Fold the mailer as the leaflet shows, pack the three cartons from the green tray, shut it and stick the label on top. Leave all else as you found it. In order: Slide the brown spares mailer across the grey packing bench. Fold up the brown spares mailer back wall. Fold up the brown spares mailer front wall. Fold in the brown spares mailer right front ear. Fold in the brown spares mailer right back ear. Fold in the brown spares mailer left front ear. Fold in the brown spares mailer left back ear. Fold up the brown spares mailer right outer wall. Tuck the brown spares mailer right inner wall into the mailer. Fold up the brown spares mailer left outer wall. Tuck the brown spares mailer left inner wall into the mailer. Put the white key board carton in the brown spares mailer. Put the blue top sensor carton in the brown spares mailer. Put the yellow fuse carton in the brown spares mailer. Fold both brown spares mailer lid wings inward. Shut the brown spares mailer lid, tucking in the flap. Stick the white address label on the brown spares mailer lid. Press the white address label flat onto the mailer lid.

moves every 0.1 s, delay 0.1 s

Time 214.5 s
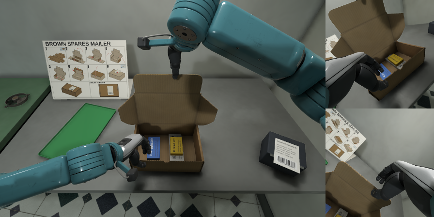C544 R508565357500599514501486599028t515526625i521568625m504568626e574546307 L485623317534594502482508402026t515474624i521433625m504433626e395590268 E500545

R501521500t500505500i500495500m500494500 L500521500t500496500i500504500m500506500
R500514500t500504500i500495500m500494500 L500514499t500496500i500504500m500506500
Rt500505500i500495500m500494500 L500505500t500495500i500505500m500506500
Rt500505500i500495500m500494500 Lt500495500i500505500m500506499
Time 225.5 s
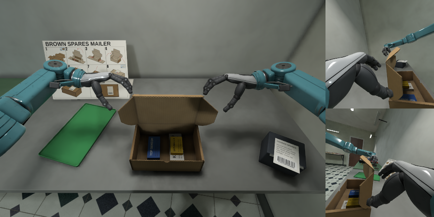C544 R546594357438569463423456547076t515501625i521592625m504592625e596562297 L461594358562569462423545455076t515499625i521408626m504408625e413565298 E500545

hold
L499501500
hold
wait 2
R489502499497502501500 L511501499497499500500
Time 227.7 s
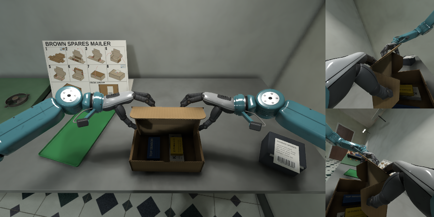C544 R523602340439579496430449550076t515501624i521593625m504592625e615572276 L483602341560579494428551453076t515499624i521407625m504408625e391577277 E500545

R499520476512498487500e513487492 L500520477513502513500i500501500
R500522477510499489500e511488493 L499521477511501511500t501498500
R501522480507500491500t501502501i500497501 L499521480508500508500
R500514488504500495500 L499514488504500505500i499503500
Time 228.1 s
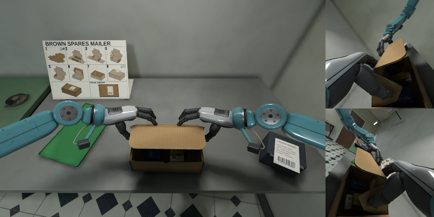C544 R524610331454588509421454540078t515501624i522595625m504592625e620567273 L482610332546588508419546462078t514499624i522406625m504408625e386575273 E500545

R500506496t502503501i499496501
R500502500i499496500
Rt501505501m500499500 L500501500500500500500i499504500
Rt501507501i500495501m500498500 Lt502497500i500504501
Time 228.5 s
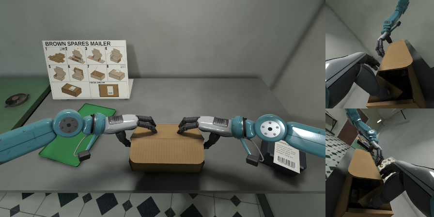C544 R524613329456589512420455539078t514501625i521594625m504592625e620567272 L482613330544589510418544464077t514499624i521406625m504408625e386575273 E500545

Li500504501
Rt501505500m500498500 L500500501i500505501
R500501501500500499500 Lt503497500
R501500501t500503500i500496500 L500500500500501502500t503499501i500503501m500498500
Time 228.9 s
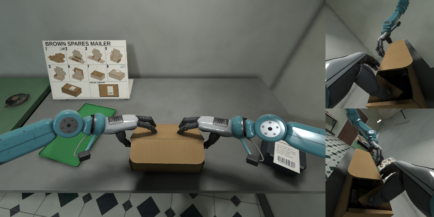C544 R524613329456589511420455539074t515503625i522594626m504590625e620567272 L482613330544589510418544464077t515499624i521407625m504408625e386575273 E500545

R505497504498498495500t500501500i500499500m500501500 L499498501500505508500
R511494509496496491500t500499500i500501500 L498496501499509516500t502499501e507482520
R513491512495495489500 L498495502499510520500
R512491513495495490500i499500500m500504500 L498494502498509521500t499500500i500504500
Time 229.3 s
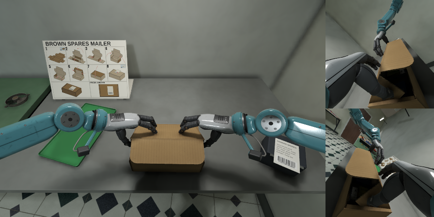C544 R527611331463593507415463537075t515503625i522594626m504591625e619564275 L481612330531595507410532471078t517499625i521405626m504406625e388569279 E500545

R507495519497496491500t500498500 L500493501497505522500
R502499527499496492500 L504491501495501523500t498502499
R500502532501496493500t501498500 L505491501495499523500
R499501534502496493500 L504491501494499523500t499501500
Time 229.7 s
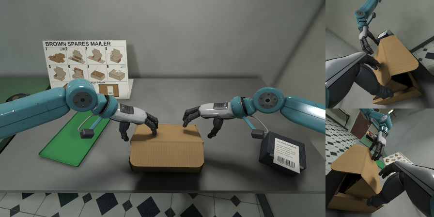C544 R530610340474597502409475533078t514501625i521594626m504594625e613563284 L481609330501600500403501476079t516500624i521407625m504406625e397561291 E500545

R499500534502496493500 L503491500494499523500
R498499534502497494500 L503491499494497522500
R497500531501497495500e474494522 L505494498495491516500
R493500527501496495500 L507497496497484509500i501501501
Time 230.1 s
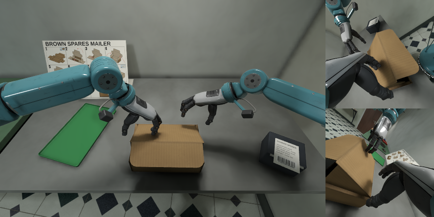C544 R529610354483598503405483527079t515500625i521594626m504594625e602562293 L481605330470595491409469473079t515501624i521408625m504406625e409554299 E500545

R483504517501495496500 L508498495498480505500e510492505
R474509507500495497500 L508499494499478503500i501498500
R470512503499496497500 L509499493499477503500
R470512503498496497500 L508500493498477502500i500497499
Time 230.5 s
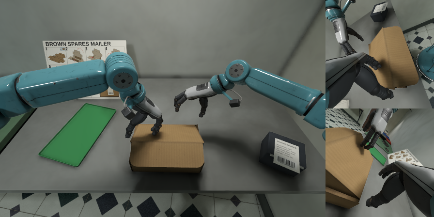C544 R522613360488599501403488520079t515500625i521594626m504594625e590562300 L484604328468592479423462449078t515501624i521409626m504406625e413552301 E500545

R469511503499495498500 L508501494500478499500
R469511503499495498500 L508502495503478497500i500497500
R469512502499495498500 L509502495505478496500
R471512502499495498500 L509503495505478496500
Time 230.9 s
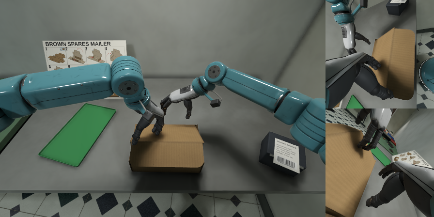C544 R509618361491600498401492514079t515500625i521594626m504594625e575564304 L488605325477593472443464426080t515501624i521405626m504406625e414553302 E500545

R481514500 L508503494506478496500
R491516499 L508503494506478496500
R498517497500500500500 L509504494508479496500i501500499e505503502
R500517497 L509505494510480497500
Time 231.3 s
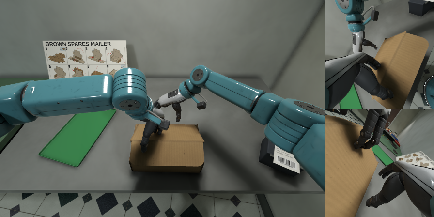C544 R502624361493600497401493510079t515500625i521594626m504594625e568567304 L492606323491596475467474409080t515501624i521405626m504406625e415555302 E500545

R501518497e498506498 L508506495513482497500
R500516497 L508506495514484497500
R500510498 L505504497509490498500
R500504499 Li499501500
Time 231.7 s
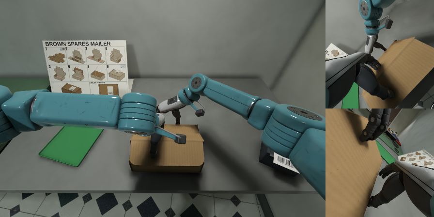C544 R502630360493600497401493510079t515500625i521594626m504594625e567569303 L495608322499600492490492401080t514501624i522405625m504406625e420557303 E500545

R500501500 Li499501501
Rt500499499 Lt502500500
hold
L500502499504500500500
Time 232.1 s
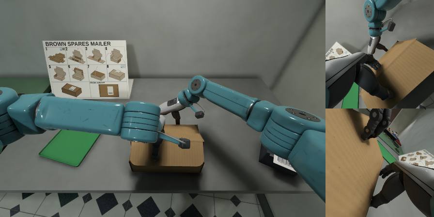C544 R502631359493600497401493510079t515500624i521594626m504594625e567569303 L496608322500600493491493401080t514501624i521406626m504406625e420557303 E500545

L499503497511502499500t502499500
L498504498515503499500
L498506502515502499500
L499507508510501499500
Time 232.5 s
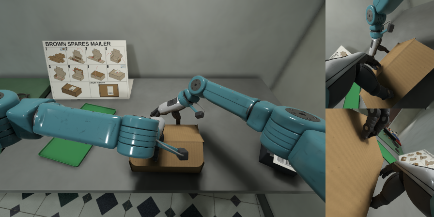C544 R502631359493600497401493510080t515499624i521594626m504594625e567569303 L495609322501600508489508401079t516500624i521406626m504406625e419560302 E500545

L499507514
L500506520498500500500
Rt501499501 L500507522494500500500t499497500
L501508521493500501500t499496501e501495502
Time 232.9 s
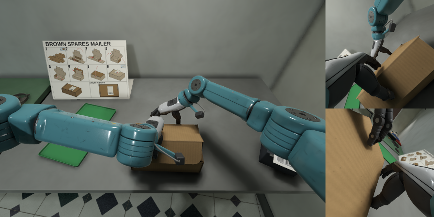C544 R502631360493600497401493510080t514499624i521594626m504594625e567569303 L495612328501599511488511401083t516504624i521406626m504406625e418560301 E500545

Rt503500501 L500510518494500501500t499495501
Ri501500500 L500511511499500500500t499494501
Rt502504501i501498500m500499500 L500512501506500499500t499491501
Rt502510501i500494501m500497500 L499512495511500499500t500490501
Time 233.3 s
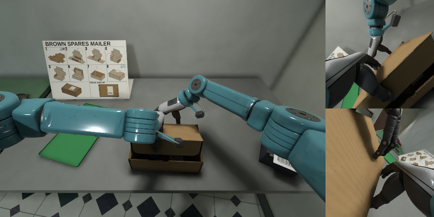C544 R503631360493600497401493510081t514498625i521594625m504594625e567569303 L495616333501600506488506401085t515506623i521406626m504406625e418561301 E500545

Rt502516501i500490501m500494500 L499512495511500499500t500490501
L500509493508500499500t500490501
Rt502508500i501495500m500498500 L500505490
Rt502500500i501500500m500502500 L501503487t500492501
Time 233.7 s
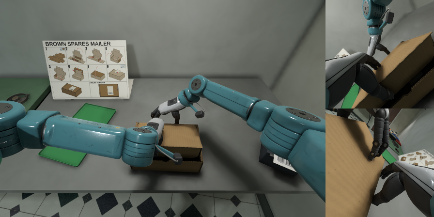C544 R502631360493600497401493510063t514510625i520587626m504589625e567569303 L495619330502598518488518402080t515501624i521405626m504406625e418565300 E500545

Rt501496500i501503500m500503500 L502502485499500500500t500493501e503502500
Rt501494500i500504500m500503500 L502502487i500503500e504500501
Rt500492499i500505499 L501501493499500500500t500495501i500505500m501504500
Rt500492499i500505499m500503500 Lm501505500
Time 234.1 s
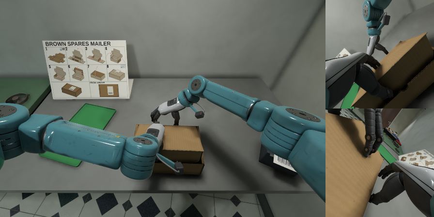C544 R502631359493600497401493510069t515507625i521590626m504592625e567569303 L496619326502598518488518402082t515498624i521402625m504402625e419565300 E500545

Lt501496501i500506501m501506501
Lt501496501i500507501m501507501
L501502498498500500500t501497501
L500501495491501501500t500498500m500503500
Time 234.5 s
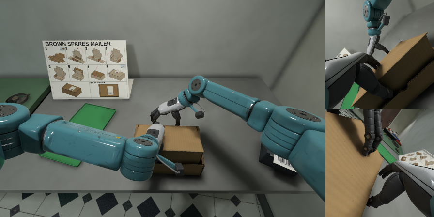C544 R502631359493600497401493510079t515500624i521594625m504594625e567569303 L496619326502598518489518402081t515500625i521404625m504403625e419565300 E500545

L500501491483502502500t500493500i500507501
L500503490478502503500t500493500
L500505492477502503500t500493500
L501507493480502503500t500493500i500509501m500507501
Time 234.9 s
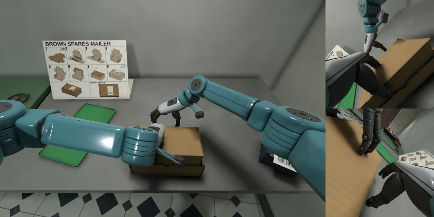C544 R502631359493600497401493510079t515500624i521594625m504594625e567569303 L495619323500600497487497401082t516498625i521404625m504399624e419563301 E500545

L501510494484501502500t500492500i500510501
L500511496490501501500t500493501m500509501
L500510497t499508500i500495500m500503501
Lm500502500
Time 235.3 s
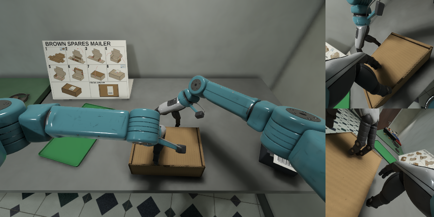C544 R502631359493600497401493510079t515500624i521594625m504594625e567569303 L496621321497598481486481403066t516490625i521413626m504406625e420563301 E500545

Lm501501501
Li500495499
L499506498i500495499
Li500494499
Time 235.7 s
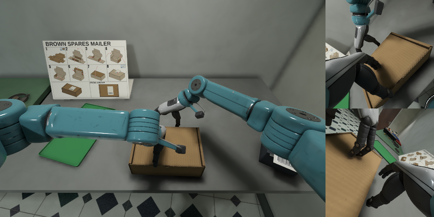C544 R502631359493600497401493510079t515500624i521594625m504594625e567569303 L496621321498598482486482403078t515500625i521408626m504405625e420563301 E500545

R500493501t500498500i500502500m500502500 L500504497497500501500t500503499i500493499m501499501e501497501
R500480501 L500499497
R500470500t500498500 L500495498i500495500
R501467500 L500491498i500500501
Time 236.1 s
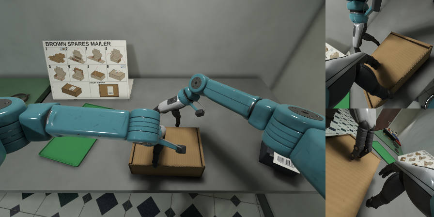C544 R502627360493600497401493510082t515498624i521596625m504596625e568567304 L495621321497598481486481403084t515502624i521402625m504404625e420562301 E500545

R507470496500502500500 L500483499i500503500
R519475488500505500500 L500473500
R530480480501508500500e553487489 L492471506503503499500i500502500m499499500
R536482476501510501500 L477478514508510497500
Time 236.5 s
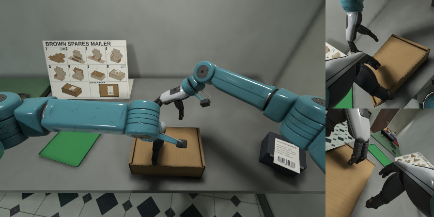C544 R507614356493600498401493515083t515497624i521596625m504596625e584561302 L495613321497598480485480403084t515503624i521404625m505404626e418557302 E500545

R537483474501510501500 L463484522511515495500
R536484474500510500500 L457487525513517494500
R537484474500510500500 L457488526513517494500e444490468
R538483475501511501500 L457488525513517494500
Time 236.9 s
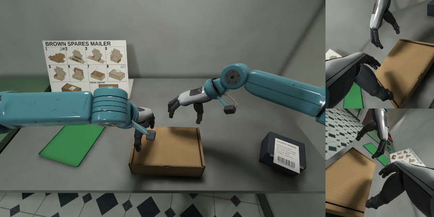C544 R523607346492600501405492530083t515497624i521596625m504596625e606556292 L481606330502600496464497407084t515503624i521404625m504404626e396554292 E500545

R538483474501511501500 L457488526514518494500
R537484474500510500500 L456489526514518494500
R529488480500508500500 L466491520511513496500
R515494491 L483495511506506498500
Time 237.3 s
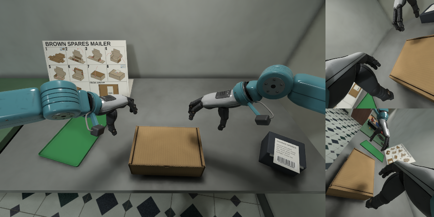C544 R539600336492600504411491544084t515497624i521596625m504596625e621551278 L463601341511598514443518420084t515503624i521404625m504404626e380551277 E500545

Re503495497
hold
hold
L500500499
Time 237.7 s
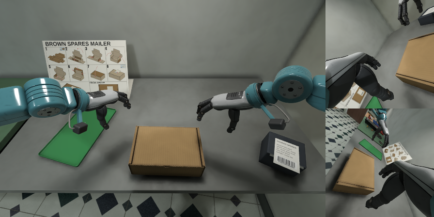C544 R541599335492600504411491546084t515497624i521596625m504596625e621550277 L461600343512598517441521422084t515503624i521404625m504404626e380550276 E500545

hold
R500500500 B497500500
B488498500
B475496500
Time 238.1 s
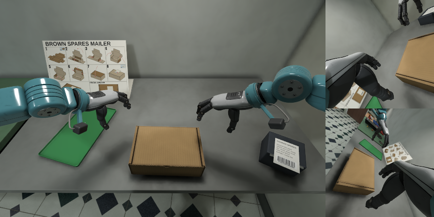C544 R541599335492600504411491546084t515497624i521596625m504596625e622550275 L461601343512598517441521422084t515503624i521404625m504404626e380550274 E500545

B463495499
B452493499
B444492499
B440491499
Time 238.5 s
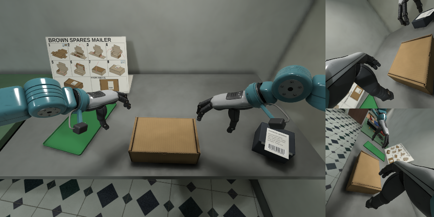C544 R541599335492600504411491545084t515497624i521596625m504596625e622550273 L461601343512598517441521422084t515503624i521404625m504404626e380550272 E500545

B439491499
B440491500
B444492500
B450493499
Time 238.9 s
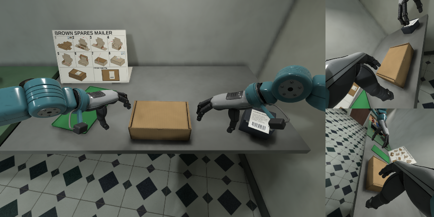C544 R541599335492600504411491545084t515497624i521596625m504596625e622550274 L461600343512598517441521422084t515503624i521404625m504404626e380551273 E500545

B460494499
B472496500
B485498500
hold
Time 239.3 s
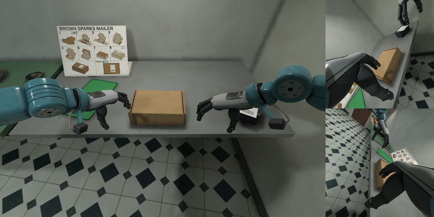C544 R541599335492600504411491545084t515497624i521596625m504596625e621550277 L461600343512598517441521422084t515503624i521404625m504404626e380551276 E500545

hold
hold
hold
hold
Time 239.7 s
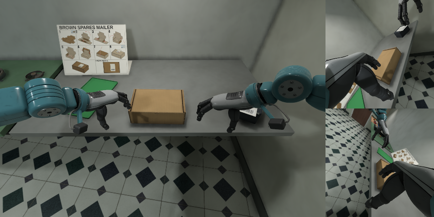C544 R541599335492600504411491545084t515497624i521596625m504596625e621550277 L461600343512598517441521422084t515503624i521404625m504404626e380550276 E500545

hold
hold
R509503505506509502500t500505500i500494500m500495500
R519505509513518503500t500511500i500489500m500489500
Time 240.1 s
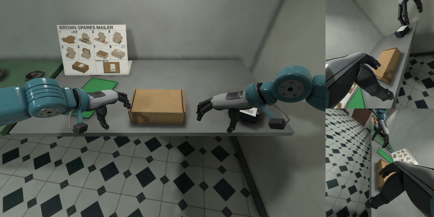C544 R541599335492600504411491545084t515497624i521596625m504596625e621550277 L461600343512598517441521422084t515503624i521404625m504404626e380550276 E500545

R524506510516523504500t500512500i500487500m500488500
R522505510516523505500t500511500i500488500m500488500
R521506511515522505500t500511500i500488500m500488500
R521506512516522504500t500510500i500488500m500488500
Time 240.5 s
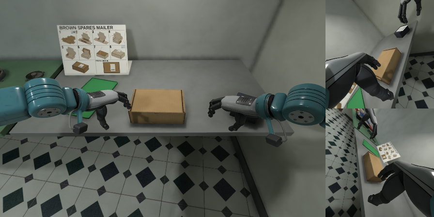C544 R550601340491595529432473568055t515511624i521580625m504582625e628554265 L461600343512598517441521422084t515503624i521404625m504404626e380551276 E500545

R521506512516523504500t500510500i500495500m500493500
R521505512516523505500t500508500i500495500m500495500
R521505513517523505500t500503500m500497500
R521506513517522504500t500499500i500499500m500499500
